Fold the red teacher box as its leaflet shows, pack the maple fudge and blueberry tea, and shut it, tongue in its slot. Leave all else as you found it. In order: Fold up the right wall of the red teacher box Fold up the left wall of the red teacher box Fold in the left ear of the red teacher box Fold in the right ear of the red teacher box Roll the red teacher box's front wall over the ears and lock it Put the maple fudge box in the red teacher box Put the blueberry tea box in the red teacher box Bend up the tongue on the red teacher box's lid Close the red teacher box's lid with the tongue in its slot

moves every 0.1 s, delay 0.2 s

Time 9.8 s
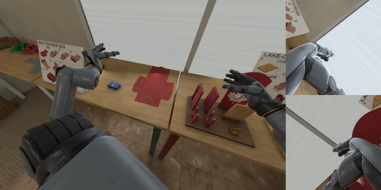C546 R589558331424497565565502576096t517487622i529606624m506607625r482607621e608588198 L456546381563495578578502437096t517513622i529394624m506393625r482393621e414607267 E539546

hold
R500497500 L500497500
R500491500e500491500 L500491500e500491500
R500483500e500483500 L500483500e500482499
R500476499e501477500 L500476500e500477501
R500473499e503474500 L500473499e499478505
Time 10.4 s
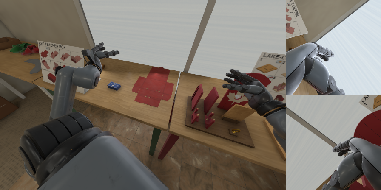C546 R589557331424497565565502576096t517487622i529606624m506607625r482607621e608589198 L456546381563495577578502437096t517513622i529394624m506393625r482393621e413608267 E539546

R500475500e502476500 L500475500e499479503
R500479501e500479500 L500479500e500479500
R500481500e499480500 L500481500e500479498
R499483500e498483500 L500483500e501480496
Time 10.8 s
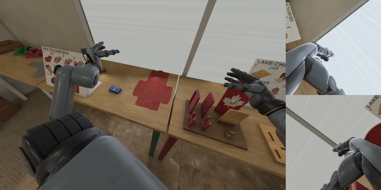C546 R589556331424497565565502576096t517487622i529606624m506607625r482607621e609588198 L456544381563495577578502437096t517513622i529394624m506393625r482393621e413608269 E539546

R499489500e496489500 L500489500e502484494
Re498496500 Le501493495
hold
L500500500
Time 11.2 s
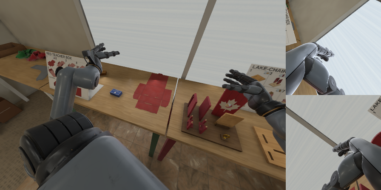C546 R589558331424497565565502576096t517487622i529606624m506607625r482607621e608589198 L456547381563495578578502437096t517513622i529394624m506393625r482393621e414607267 E539546

hold
hold
R500500499 B500500497
B499500488
B498500475
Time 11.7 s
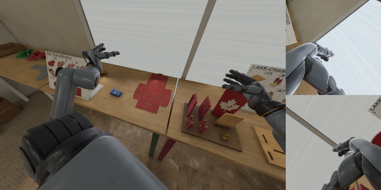C546 R589558331424497565565502576096t517487622i529606624m506607625r482607621e608588198 L456547381563495578578502437096t517513622i529394624m506393625r482393621e414607267 E539546

R501499499 B497500460
L502499499 B496500449
R502500498 B495500439
B495500433
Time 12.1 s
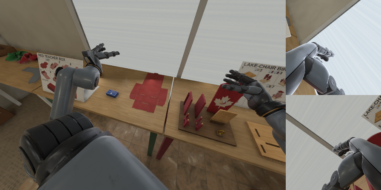C546 R589558331424497565565502576096t517487622i529606624m506607625r482607621e608588198 L456547380563495577578502437096t517513622i529394623m506393625r482393621e414607267 E539546

L501500500 B494500427
R500499500 B494500424
B494500422
B494500424
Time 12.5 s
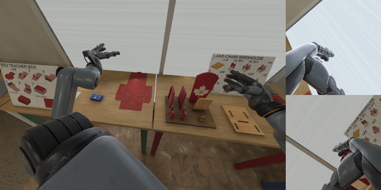C546 R589558330424497565565502576096t517487622i529606624m506607625r482607621e608589197 L456547381563495577578502437096t517513622i529394623m506393625r482393621e414607267 E539546

B494500428
B494500434
B495500443
L499500500 B496500454
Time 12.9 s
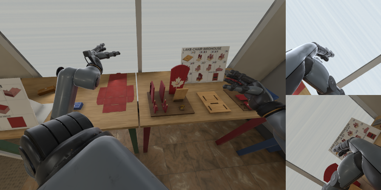C546 R589558331424497565565502576096t517487622i529606624m506607625r482607621e608588198 L456547381563495577578502437096t517513622i529394623m506393625r482393621e414607267 E539546

R499500501 L498500500 B497500466
B498500478
hold
R498500501 L498500500 B493500499
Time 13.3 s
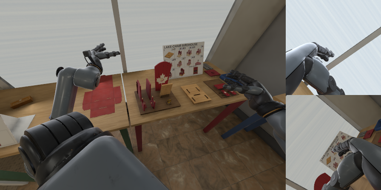C546 R589558331424497565565502576096t517487622i529606624m506607625r482607621e608588198 L456546381563495578578502437096t517513622i529394623m506393625r482393621e414607267 E539546

B481500502
B467500501
B455500499
B446500498
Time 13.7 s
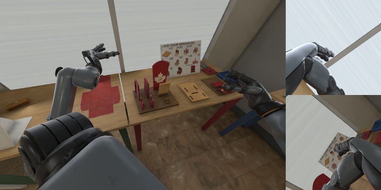C547 R589558331424497565565503576096t517487622i529606623m506607625r482607621e607588196 L455547380563496578578502437096t517513622i529394623m506393625r482393621e412607265 E539546

L499499498 B441500498
B438500499
B439500499
B443500500
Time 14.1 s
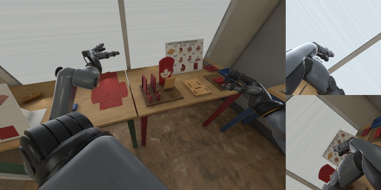C546 R589558331424497565565502576096t517487622i529606623m506607625r482607621e608588198 L455546381563495578578502437096t517513622i529394623m506393625r482393621e413607267 E539546

B450500500
R502501502 B460500500
B473500500
B487500500
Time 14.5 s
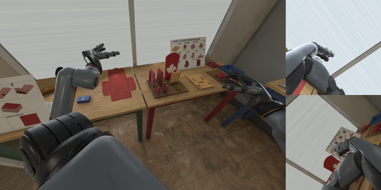C546 R589557331424497565565502576096t517487622i529606623m506607625r482607621e608588198 L456546381563495577578502437096t517513622i529394623m506393625r482393621e414607268 E539546

B497500504
B503500512
B505500525
R498499500 L498500500 B507500537
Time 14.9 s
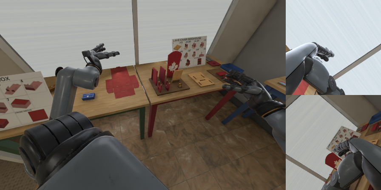C546 R589558331425497566566502576096t517487622i529606623m506607625r482607621e608588198 L456546381563495577578502437096t517513622i529394623m506393625r482393621e414607267 E539546

B508501547
L498500500e503503500 B510501554
R500501502 B512501561
L500500500 B513501567
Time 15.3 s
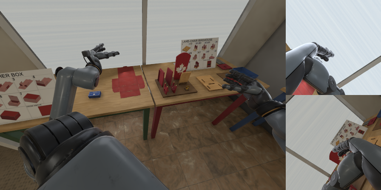C546 R589557331424497565565502576096t517487622i529606623m506607625r482607621e608588198 L455546381563495578578502437096t517513622i529394623m506393625r482393621e414607267 E539546

B514501573
B515501577
B515501581
R499500500 B515502582
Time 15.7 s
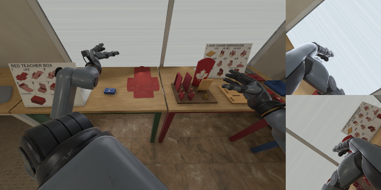C546 R589558331424497565565502576096t517487622i529606623m506607625r482607621e608588198 L455546380563495578578502437096t517513622i529394623m506393625r482393621e414607267 E539546

R499500500 B516502581
B515501578
B514501573
B513501569
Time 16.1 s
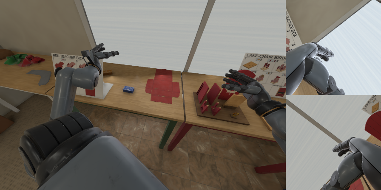C546 R588558331424497565565502576096t517487622i529606623m506607625r482607621e608588198 L455546380563495577578502437096t517513622i529394623m506393625r482393621e414607267 E539546

B512501563
B511501555
R501500499 B509501546
L501500500 B507501536
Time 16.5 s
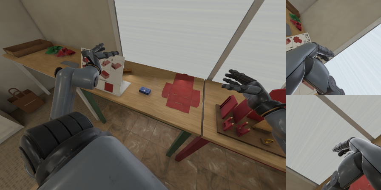C546 R588558331424497565565502576096t517487622i529606623m506607625r482607621e608588198 L455546380563495577578502437096t517513622i529394623m506393625r482393621e414607267 E539546

B505501525
R500499498 B503501515
R501499498 L502499499e497498500
hold
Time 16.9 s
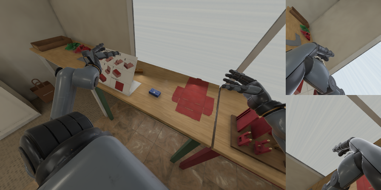C546 R589558331424497565565502576096t517487622i529606623m506607625r482607621e608588198 L455546380563495577578502437096t517513622i529394623m506393625r482393621e414607267 E539546

hold
hold
hold
hold
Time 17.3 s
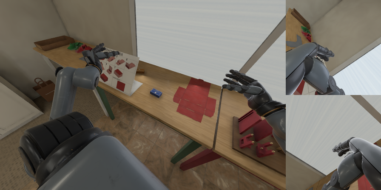C546 R589558331424497565565502576096t517487622i529606623m506607625r482607621e608588198 L456546380563495577578502437096t517513622i529394623m506393625r482393621e414607267 E539546

L500500500
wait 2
B500500500 E496500
E476500
E446499
E417498
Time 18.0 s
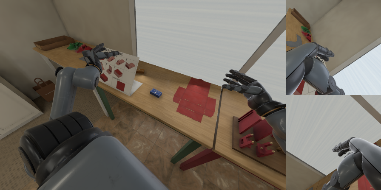C546 R589558331424497565565502576096t517487622i529606623m506607625r482607621e608588198 L455546380563495578578502437096t517513622i529394623m506393625r482393621e414607267 E539546

E405498
E415498
E444499
hold
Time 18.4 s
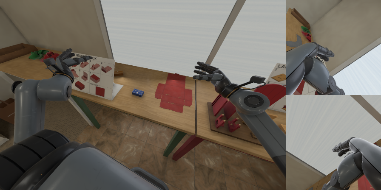C546 R557558352409497541541502591096t517487622i529606623m506607625r482607621e613588230 L415546362538495592592502462096t517513622i529394623m506393625r482393621e407607241 E523546

hold
hold
hold
hold
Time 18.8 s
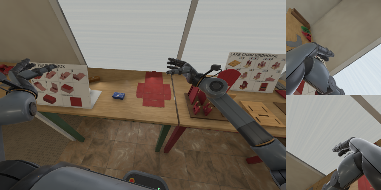C546 R533558361403497523523502597096t517487622i529606623m506607625r482607621e611588252 L392547343520495598598502480096t517513622i529394623m506393625r482393621e407607223 E512546

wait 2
R500499500499500501500
R501496501498500504500
R501492502496500508500
R502488504494500513500
R503484505492500517500
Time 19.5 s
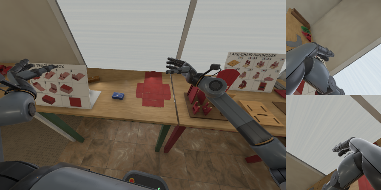C546 R532557361403495523523504597096t517487622i529606623m506607625r482607621e611588252 L391547343520495598598502480096t517513622i529394623m506393625r482393621e407607223 E511546

R505481506489500522500
R506479508487500526500
R508477510485500530500
R511477512483499533500
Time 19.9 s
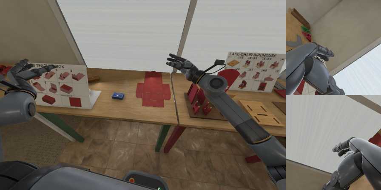C546 R534550363407474525520521596096t517487622i529606623m506607625r482607621e610588254 L391547343520495598598502480096t517513622i529394623m506393625r482393621e407607223 E511546

R514478514480498536500
R516480516478498540500
R518483518477497543500
R518487520476497544500
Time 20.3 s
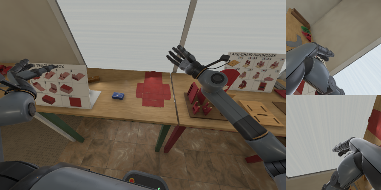C546 R539539369427441534500550586096t517487622i529606623m506607625r482607621e610586257 L391547343520495598598502480096t517513622i529394623m506393625r482393621e407607223 E511546

R519492522474497547500
R518499522473496548500
R517504522472496551500e498492511
R514510522472496551500e499490511
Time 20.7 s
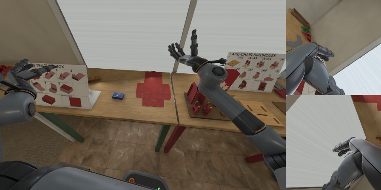C546 R549533378472423558456564564096t517487622i529606623m506607625r482607621e610583261 L391547343520495598598502480096t517513622i529394623m506393625r482393621e407607223 E511546

R511515520472497551500e499490510
R507519518472498551500e498490510
R502522515472499551500e498489511
R499525513472500550500e499489510
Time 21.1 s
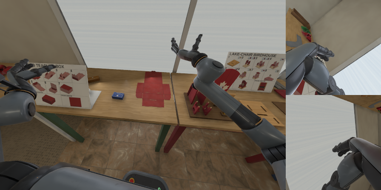C546 R557538389519451585414533538096t517487622i529606623m506607625r482607621e609580266 L391546343520495598598502480096t517513622i529394623m506393625r482393621e407607223 E511546

R496527510472501549500e499489509
R492526507473503547500e498490509
R489525503474504545500e498490509
R488523501475505542500e498490508
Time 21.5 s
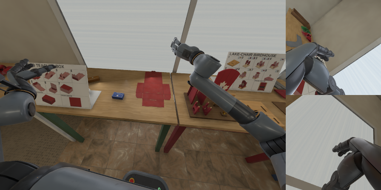C546 R557550395534511593409478535096t517487622i529606623m506607625r482607621e608576270 L391546343520495598598502480096t517513622i529394623m506393625r482393621e407607223 E511546

R487522499476507539500e498490507
R487520498478508535500e498491507
R487519497479508532500e498493506
R488515496481508529500e498493506
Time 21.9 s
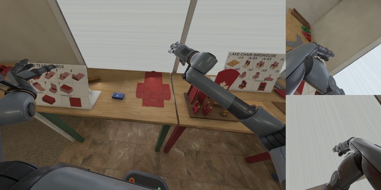C546 R552563395517562577439445557096t517487622i529606623m506607625r482607621e607572274 L391547343520495598598502480096t517513622i529394623m506393625r482393621e407607223 E511546

R489513495482508525500e498494505
R491510496485508521500e499493504
R492509496487507517500e499494504
R494507497489506513500e499495503
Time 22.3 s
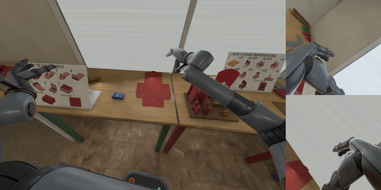C546 R545571393492584554472446579096t517487622i529606623m506607625r482607621e606569276 L391547343520495598598502480096t517513622i529394623m506393625r482393621e407607223 E511546

R495506497492505510500e499497502
R496503498495503507500e500497501
R498502499497501504500
hold
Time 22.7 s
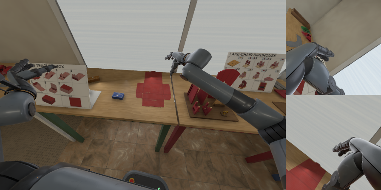C546 R542574391478588542490456589096t517487622i529606623m506607625r482607621e605567278 L391547343520495598598502480096t517513622i529394623m506393625r482393621e407607223 E511546

hold
hold
L501500500
L506499502501502498500
L513497506502506496500
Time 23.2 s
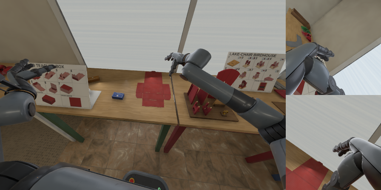C546 R541575391476589539493458590096t517487622i529606623m506607625r482607621e605566278 L391547343520495598598502480096t517513622i529394623m506393625r482393621e407607223 E511546

L521496509503510494500
L528495511504513491500e494499508
L536493512505516488500e493499510
L543490512506519485500e493499513
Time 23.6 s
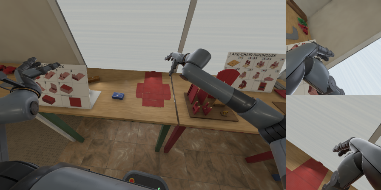C546 R541575391476589539493458590096t517487622i529606623m506607625r482607621e605566278 L398545346529490595595496470096t517513622i529394623m506393625r482393621e406607225 E511546

L550487510506523483500e492498516
L555485508505526480500e490498518
L558484505504528477500e489496520
L559481501503530475500e489495522
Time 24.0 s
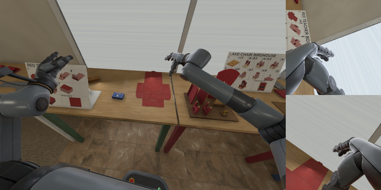C546 R541575391476589539493458590096t517487622i529606623m506607625r482607621e605566278 L419540350552473581579478442096t517513622i529394623m506393625r482393621e403607231 E511546

L559479497501532472500e489495524
L557477494498534469500e489493526
L553476492495535467500e489492528
L546476492492534465500e490491529
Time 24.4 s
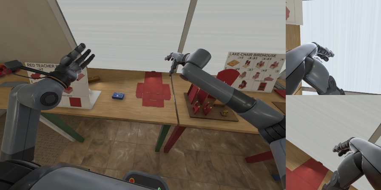C546 R541575391476589539493458590096t517487622i529606623m506607625r482607621e605566278 L445531349566446553532457416096t517513622i529394623m506393625r482393621e399606241 E511546

L540475494488535463500e492490532
L534475498483535461500e494489535
L527476505479534461500e496488536
L523479513475533461500e499487538
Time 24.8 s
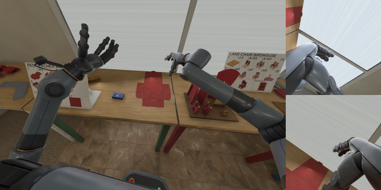C546 R541575391476589539493458590096t517487622i529606623m506607625r482607621e605567278 L463519346550419532462447424096t517513622i529394623m506393625r482393621e395602254 E511546

L520483521470532462500e501486539
L519488529466530463500e502484539
L520493536463528464500e503481538
L522499541461525466500
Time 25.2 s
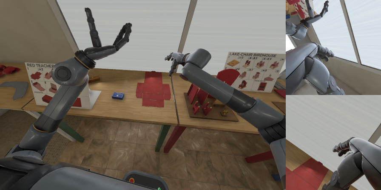C546 R541575391476589539493458590096t517487622i529606623m506607625r482607621e605566278 L472510353519415550409466476096t517513622i529394623m506393625r482393621e395596270 E511546

R500500499 L524506544459522468500
L525511546456520470500
L526516545455517472500
L526520543455513474500
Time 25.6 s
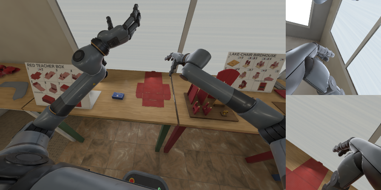C546 R541575391476589539493458590096t517487622i529606623m506607625r482607621e605567278 L482512373508451587403515518096t517513622i529394623m506393625r482393621e397588287 E511546

L526522540456509476500
L524523536457506478500
L520524531459503480500
L516523527460500482500e509468519
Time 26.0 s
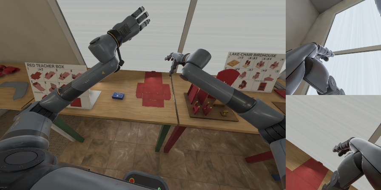C546 R541575391476589539493458590096t517487622i529606623m506607625r482607621e605567278 L493523392517510598421560508096t517513622i529394623m506393625r482393621e401575300 E511546

L512522522463497484500e507466516
L508520519466494485500e507468513
L504519515468492487500e506469510
L501515512471491488500e506472508
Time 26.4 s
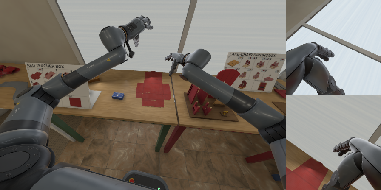C546 R541575391476589539493458590096t517487622i529606623m506607625r482607621e605566278 L500535402525557578439572467096t517513622i529394623m506393625r482393621e405562309 E511546

L499513509475491489500e505475506
L497511507478491491500e505478505
L495508505481491493500e504482504
L495506503484492494500e503484502
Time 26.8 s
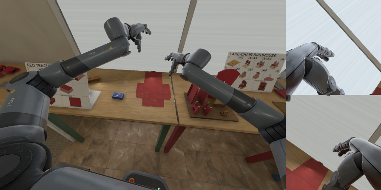C546 R541575391476589539493458590096t517487622i529606623m506607625r482607621e605566278 L501542407529580553458560432096t517513622i529394623m506393625r482393621e408550313 E511546

L495505502487492495500e502487501
L496503501490494496500e501489500
L497502501493496497500e501492500
L498500501496497499500
